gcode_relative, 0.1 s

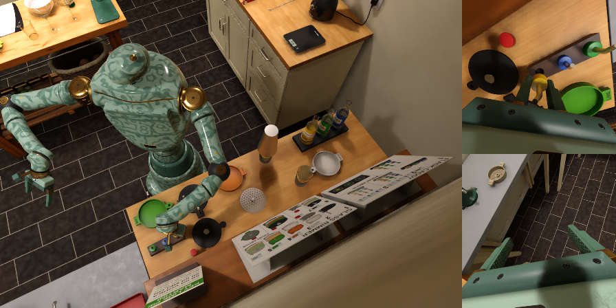R 478 -399 201, 58 -27 -77, -41 -91 1, 110. L 549 199 88, 0 1 -100, -11 -99 -1, 29. Base. Camera 790 476 1444, -44 -5 -90, -11 99 0

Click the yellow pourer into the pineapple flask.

T2 G91 G1 X-0.5 Y0.5 Z0.4 A0.0 B0.0 C0.0 S0.0
